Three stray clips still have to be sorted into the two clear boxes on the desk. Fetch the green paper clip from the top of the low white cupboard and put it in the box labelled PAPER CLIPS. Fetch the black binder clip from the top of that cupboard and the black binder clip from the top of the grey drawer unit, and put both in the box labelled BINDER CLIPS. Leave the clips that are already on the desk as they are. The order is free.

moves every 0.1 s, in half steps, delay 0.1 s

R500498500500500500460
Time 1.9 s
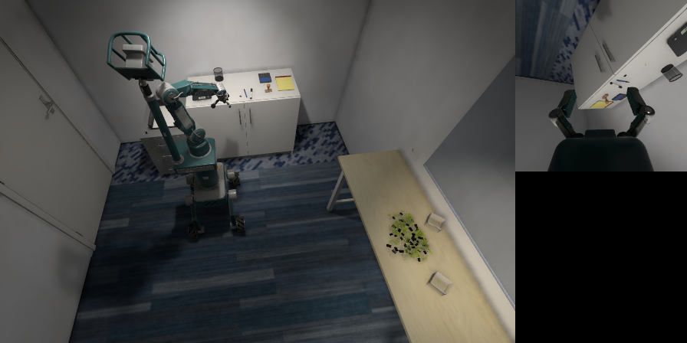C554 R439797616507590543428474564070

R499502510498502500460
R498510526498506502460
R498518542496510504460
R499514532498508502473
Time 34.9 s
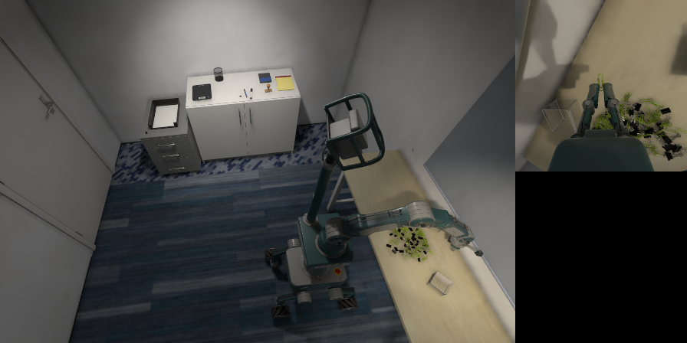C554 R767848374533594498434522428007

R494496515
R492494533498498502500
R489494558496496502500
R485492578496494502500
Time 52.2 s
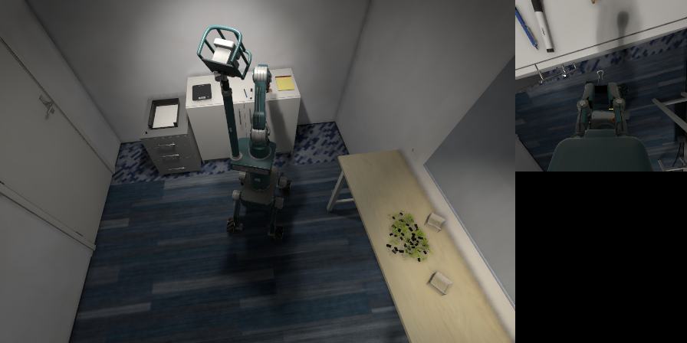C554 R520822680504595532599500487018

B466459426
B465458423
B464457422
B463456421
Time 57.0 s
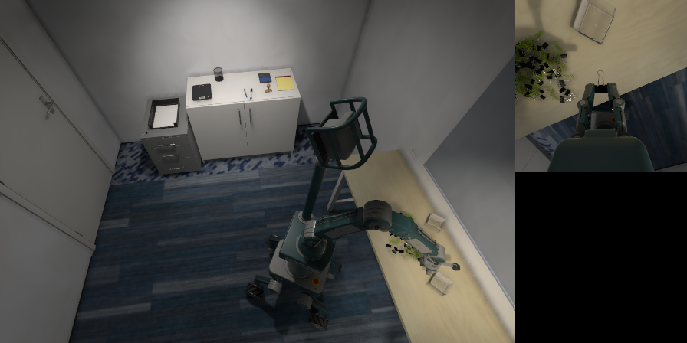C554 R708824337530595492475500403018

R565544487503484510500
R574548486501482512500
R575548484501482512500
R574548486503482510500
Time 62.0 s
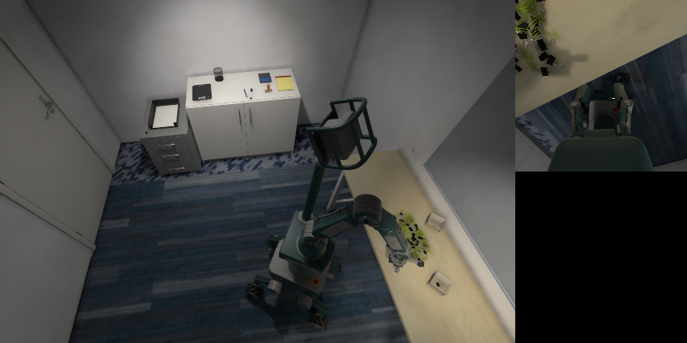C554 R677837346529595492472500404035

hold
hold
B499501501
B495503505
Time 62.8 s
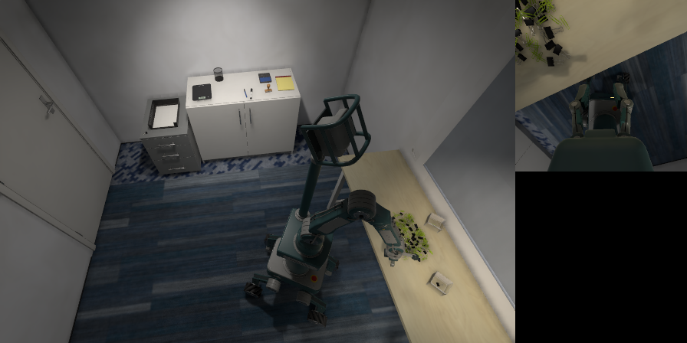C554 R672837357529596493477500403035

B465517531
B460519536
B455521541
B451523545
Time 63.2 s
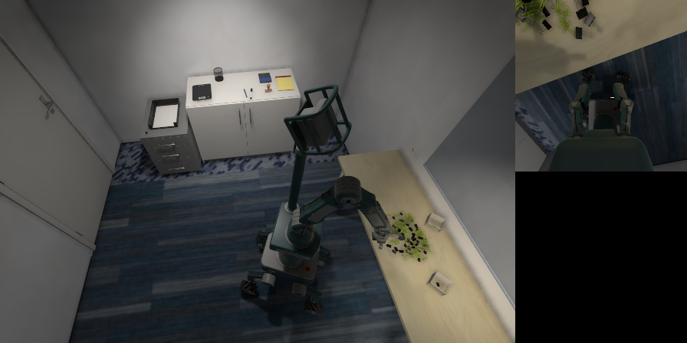C554 R661837383529596496488500401035

B447524548
B444526551
B441527553
B438528555
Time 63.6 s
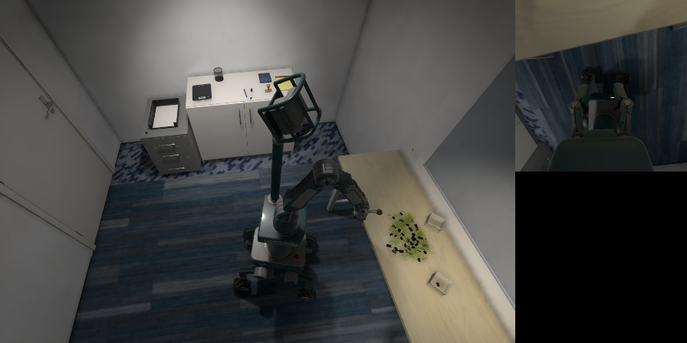C554 R643837413530596500501499400035

B436529557
B435530559
B435530559
B435529559
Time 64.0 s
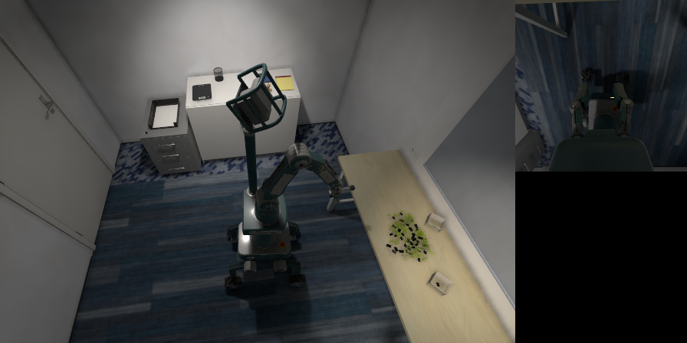C554 R614837448529596505519499402035

B435529558
B437529557
B439528556
B441527554
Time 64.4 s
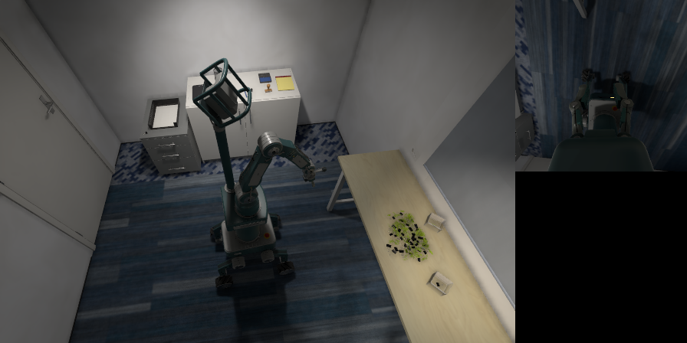C554 R574837480528596511538499407035

B444526551
B448525547
B452523544
B456521540
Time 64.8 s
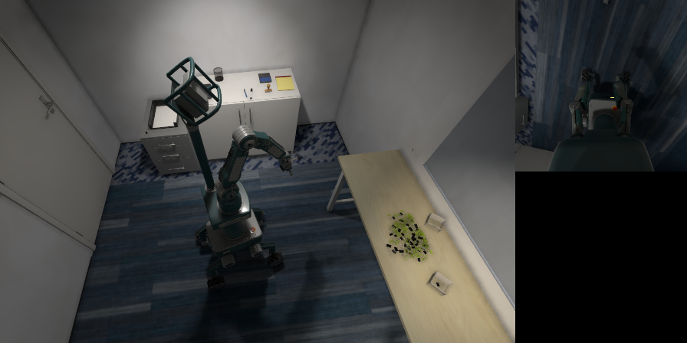C554 R541837498526596515551499414035

B461519536
B466516531
B471514526
B477511521
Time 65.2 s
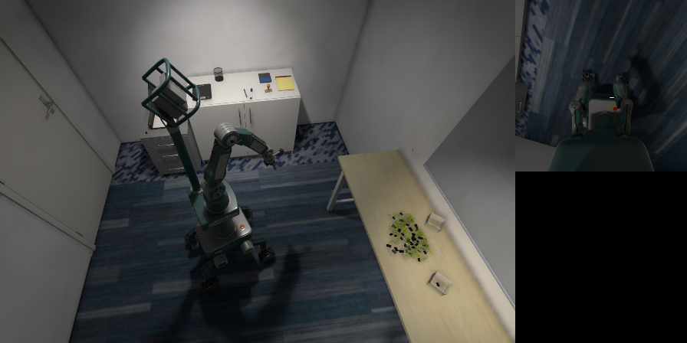C554 R518837508524595517559499420035

B483508515
B490505510
B496503505
B499503503
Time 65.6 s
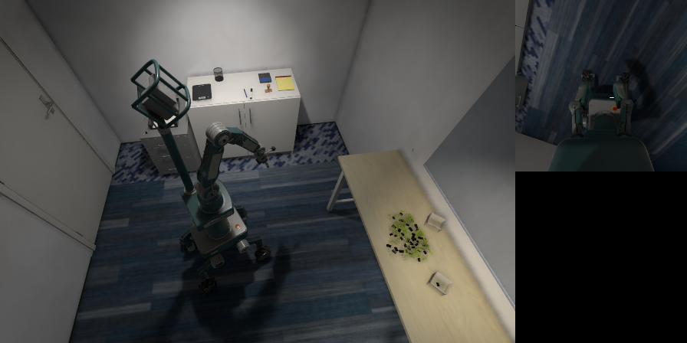C554 R510837510524595518562499422035

B499508506
B498515511
B497522516
R497496503500500500500 B496529522
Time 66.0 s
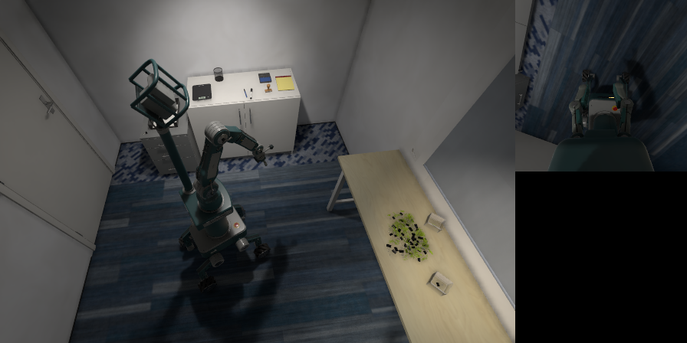C554 R506837515523596519564500423035

B495534527
B493539531
B492544536
B492549540
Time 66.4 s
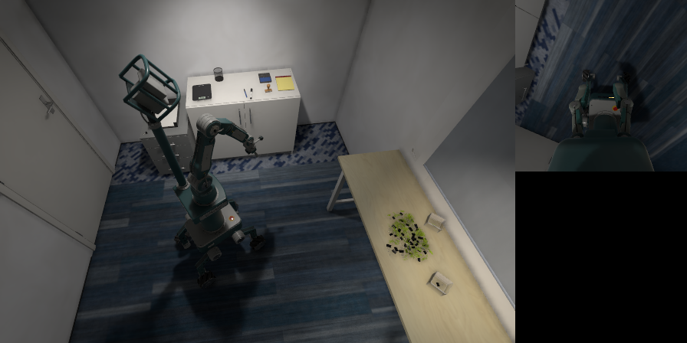C554 R485837538521596521572500430035

B491554543
B490558547
B489562550
B488565552
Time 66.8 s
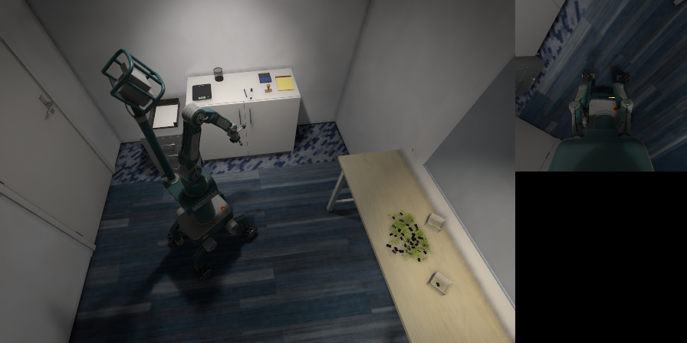C554 R453837565518596524581500441035

B487567554
B487568556
R498498499 B487569557
B487570557
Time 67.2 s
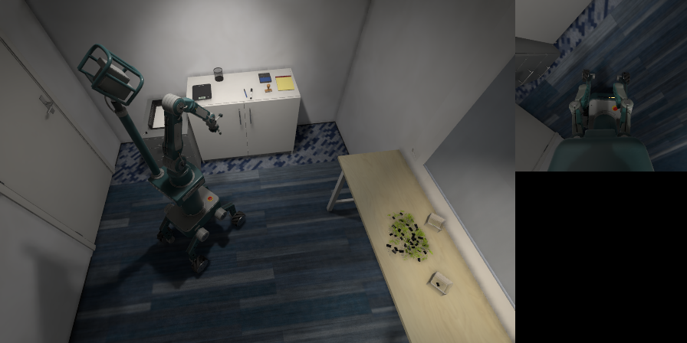C554 R410837591513596526590500456035

B487571557
B487570556
B488568555
B488566554
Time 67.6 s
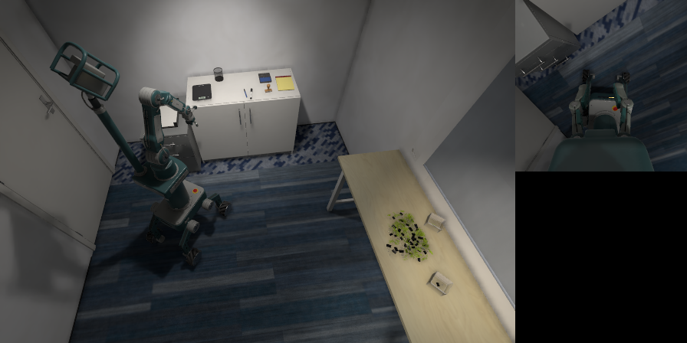C554 R362837609509596528596500472035

B488564552
B489561549
B490558546
B491553543
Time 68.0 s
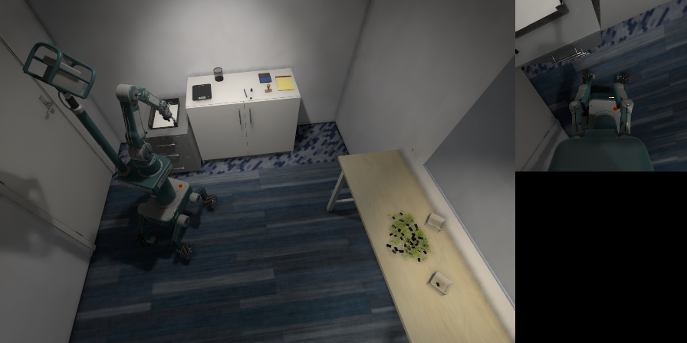C554 R318837618504596529599500487035

B492549540
B493544536
B494538531
B495532526
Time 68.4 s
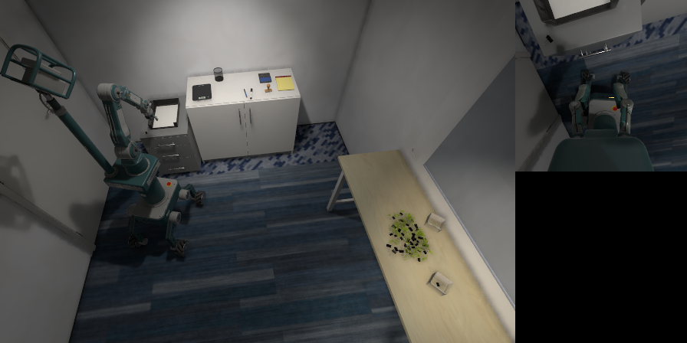C554 R289837620501596529600500497035

B496526521
B497520516
B498514511
B499508506
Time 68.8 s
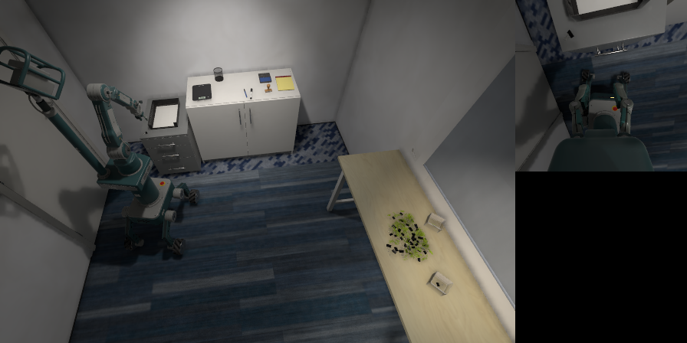C554 R270837620500596530600500503035

hold
hold
hold
hold
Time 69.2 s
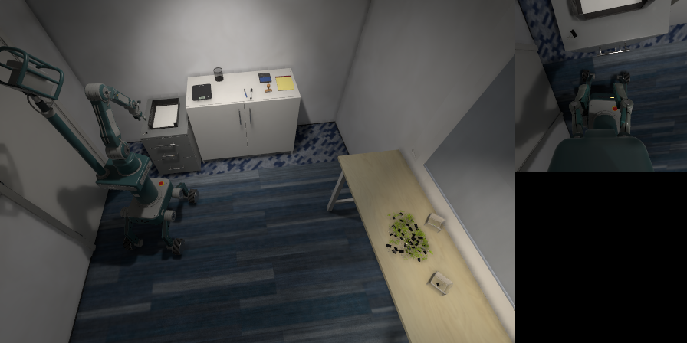C554 R270837620499596530600500503035

hold
R493508504500506500504
R485522513500514500500
R476540523500524500500
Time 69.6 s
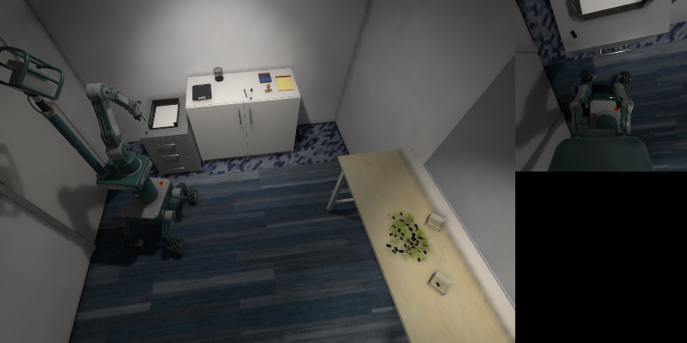C554 R268840622501596529600500498039

R470552531502532499500
R467558534502534499500
R465558535500536500500
R463558535500536500500
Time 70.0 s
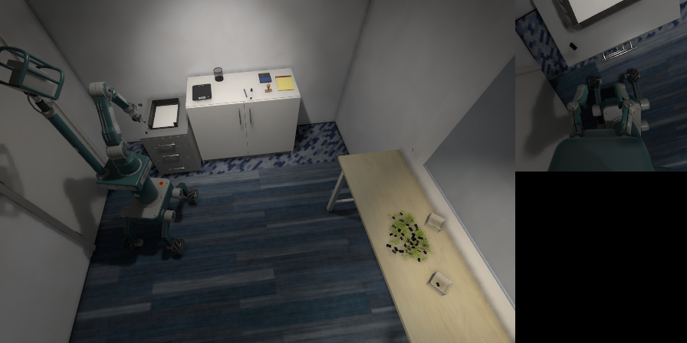C554 R260853629508596528596499474039

R463558535502536499500
R465558535502536499500
R465558535503536501500
R465558533503536501500
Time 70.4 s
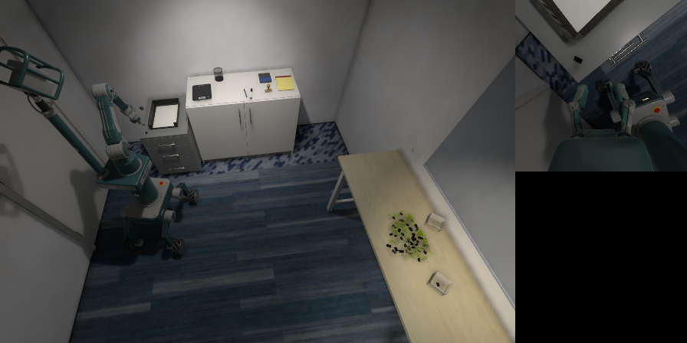C554 R252866638516595525586500449039

R465558533500534500500
R465558535500534500500
R465558535502536499500
R470556531502534499500
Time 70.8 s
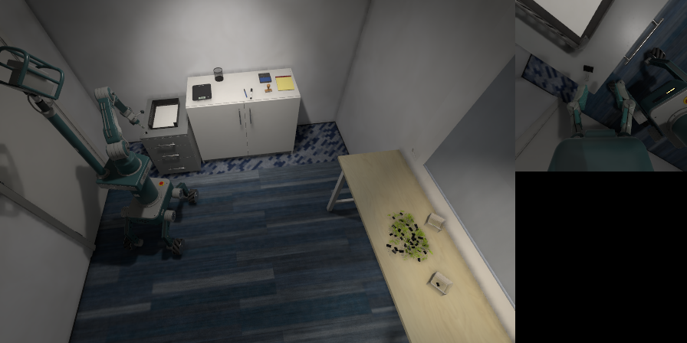C554 R244880646522595520569499427039

R477552525501532502500
R489548518501524502500
R499546515502516499500
R505534509502510499500
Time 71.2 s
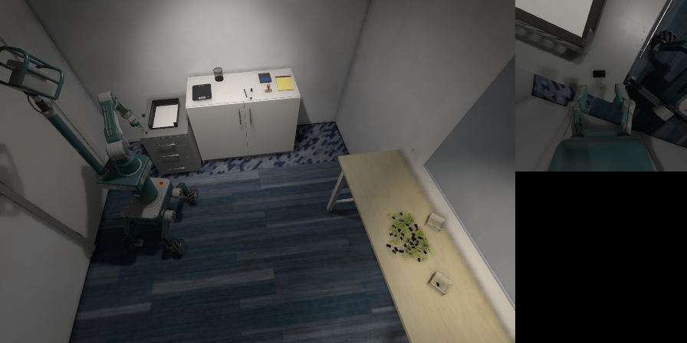C554 R241892650526595516554499416039

R505518503501506502500
R504504501
hold
R501498497
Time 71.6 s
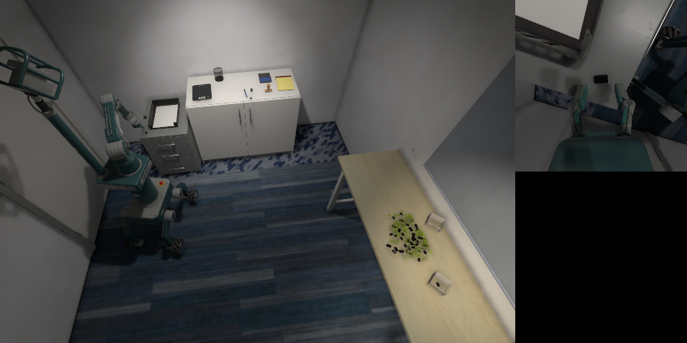C554 R241895651525596515551500414039

hold
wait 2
R502504499
R504514501
R507522502501500497500
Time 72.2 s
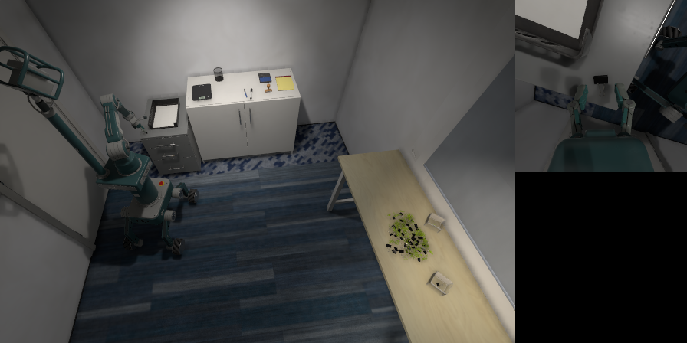C554 R241897651525596515551500414039

R505524503
R504522501
R507516502
R504508501
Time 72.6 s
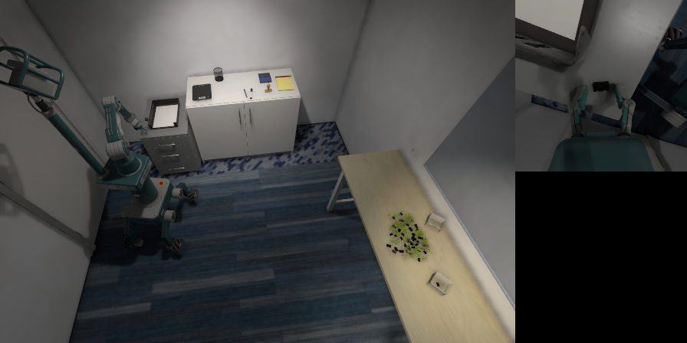C554 R242903652527595515551500414039

R503502501
R502500499
hold
hold
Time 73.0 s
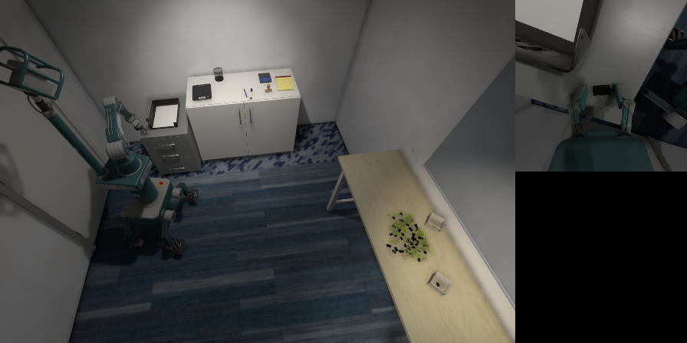C554 R243903652527595516551500414039

R501496497501500502461
hold
R500496500500500500500
hold
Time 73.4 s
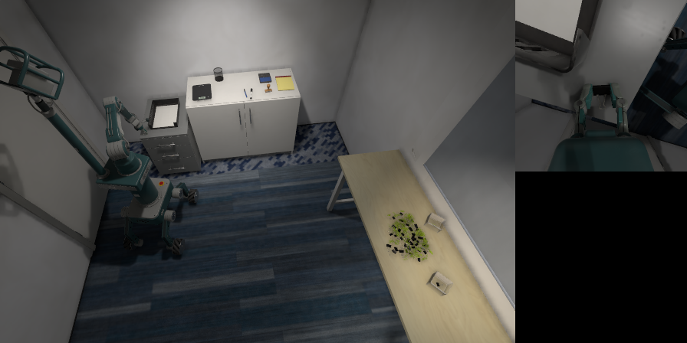C554 R243903652526595516551500414025

hold
hold
R499484496
R496470495
R494450494
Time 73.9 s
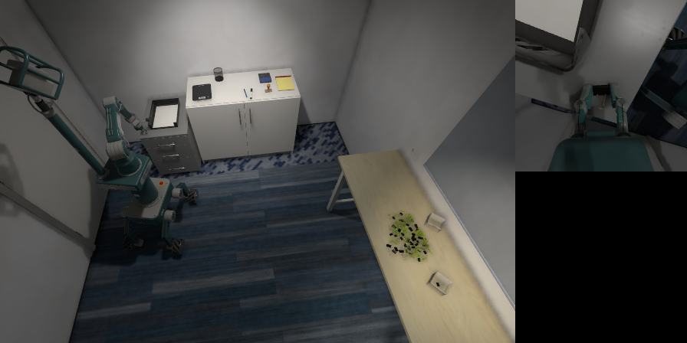C554 R242902652526595515551500414024

R491436492
R492422494500494500500
R494414494500486500500
R496406495500478500500
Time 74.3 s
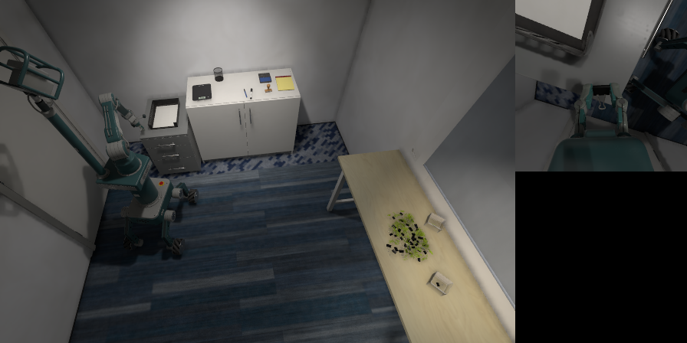C554 R240887651526595517555500416024

R499398496500472500500
R499394496500468500500
R499394496500466500500
R501396496500466500500
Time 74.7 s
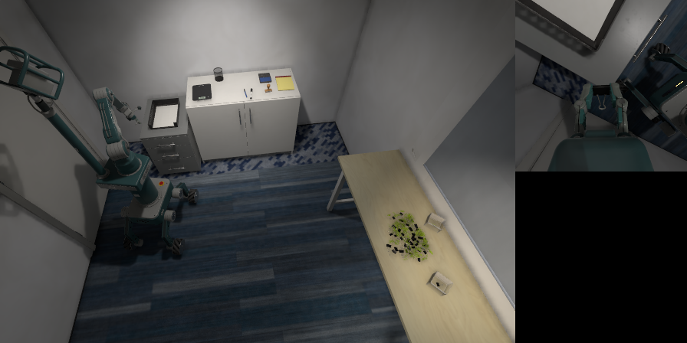C554 R239865650521595523572501430024

R500398494500466500500
R498410494500466500500
R498424494500464500500
R500440494500464500500
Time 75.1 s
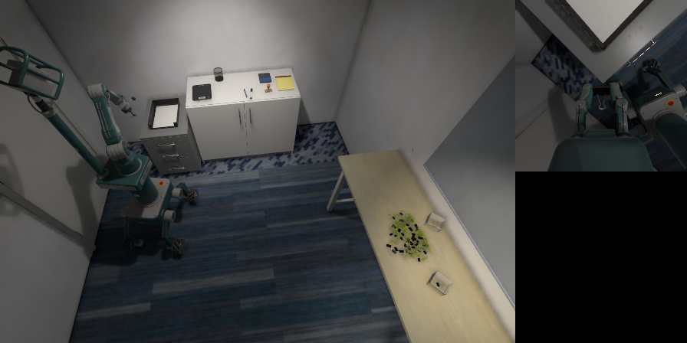C554 R239847649516595527586501449024

R500450494500464500500
R498456494500464500500
R497460492500464500500
R499462492502464499500
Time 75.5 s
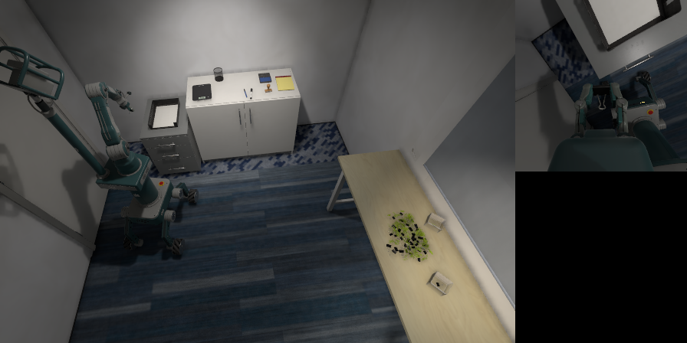C554 R238834648507595531597500478024

R499464492502464499500
R499464492500464500500
R499466492500464500500
R497466492500466500500
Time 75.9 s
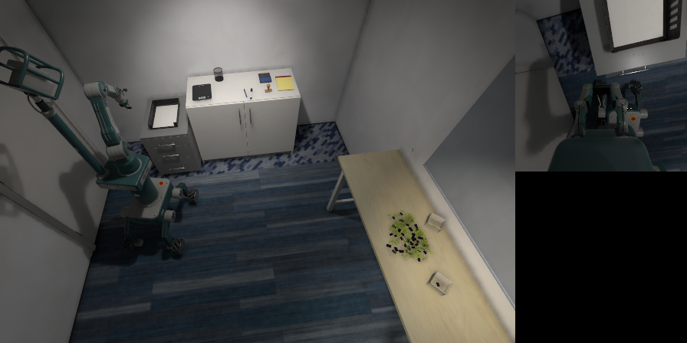C554 R238827646499595532600500505024

R498470494500470500500
R501478496501480502500
R501486496500488500500
R501492496500494500500
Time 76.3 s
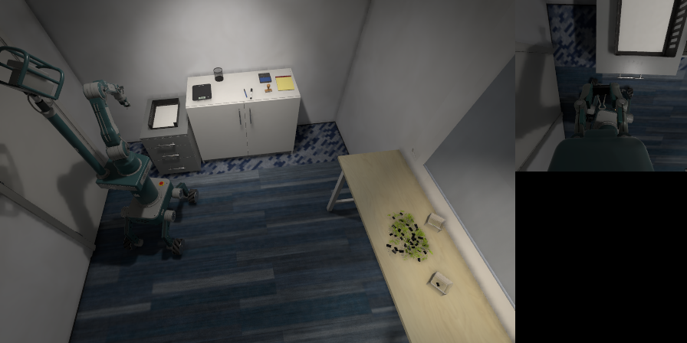C554 R237822645492595532597500524024

hold
hold
hold
B500498499
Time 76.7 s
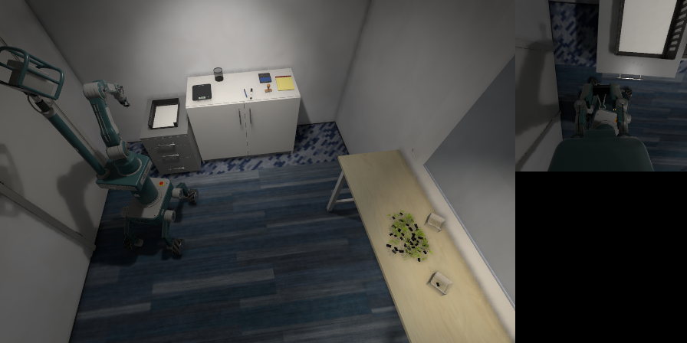C554 R237822645492595532597500525024

B500494496
R504496499 B500487491
B501480485
B501474481
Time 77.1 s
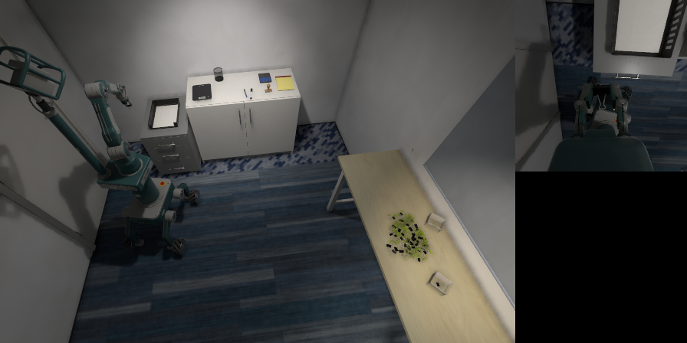C554 R246822646493595532597499523024

B501468476
B500463472
B500457468
B500452463
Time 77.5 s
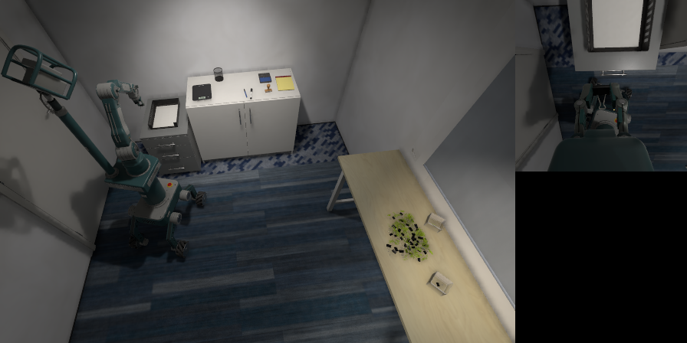C554 R274822646496595532599500514024

B500448459
B500444457
B500440454
B500436451
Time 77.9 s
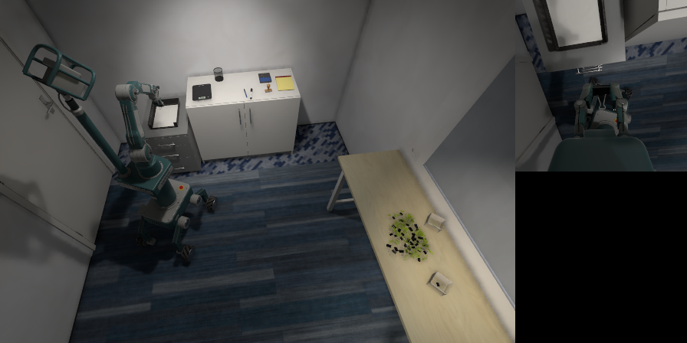C554 R317822642500595533600500501024

B499433449
B499431447
B499429446
B499428445
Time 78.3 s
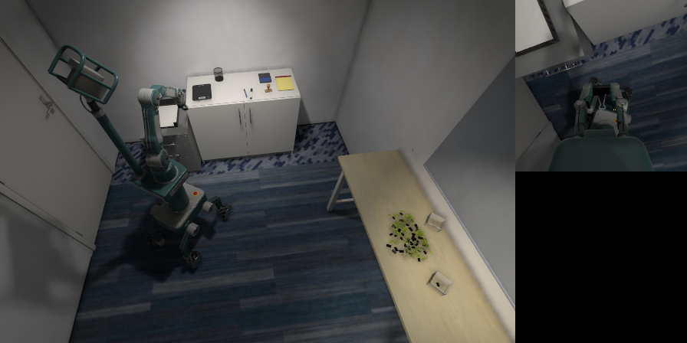C554 R368822630505595532599500485024

B499428445
B499429445
B499429446
B499430447
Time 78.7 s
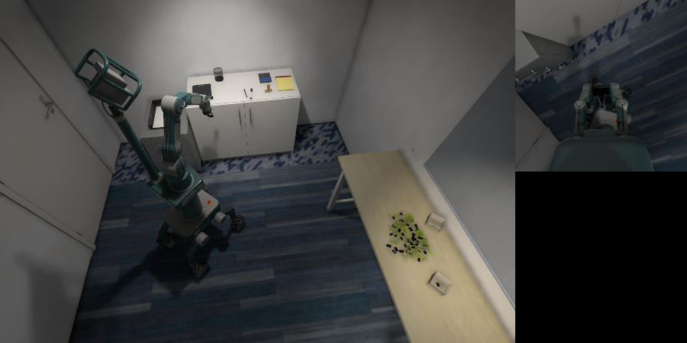C554 R418822608510595531595500469024

B500432448
B500435450
B500438452
B499442455
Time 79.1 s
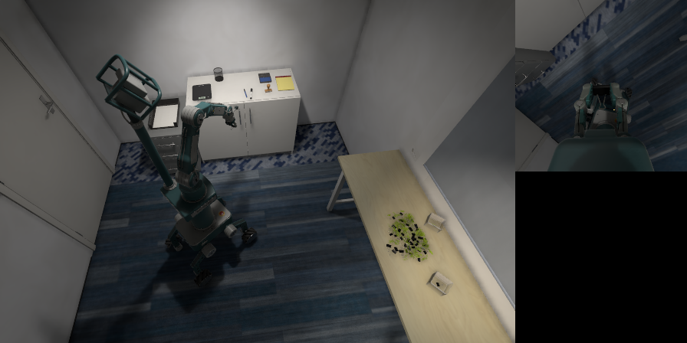C554 R461822580515595529589500454024

B500446458
B500450462
B500455466
B500460469
